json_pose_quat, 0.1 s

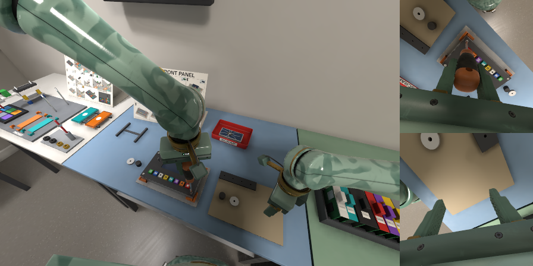R 318 -207 96, -1 -1 -100, 83 -56 -1, 73. L 340 59 212, 0 -1 -100, -23 97 -1, 31. Base. Camera 140 7 572, 69 7 -72, 10 -100 0
{"right": {"position": [0.318, -0.207, 0.096], "rotation": [0.001, 0.884, 0.467, -0.007], "gripper": 0.073}, "left": {"position": [0.340, 0.059, 0.212], "rotation": [0.001, 0.116, -0.993, 0.003], "gripper": 0.031}, "base": [0.000, 0.000, 0.000]}

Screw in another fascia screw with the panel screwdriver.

{"left": {"position": [0.340, 0.060, 0.209], "rotation": [0.001, -0.093, -0.996, 0.003], "gripper": 0.000}, "base": [0.000, 0.000, -0.001]}
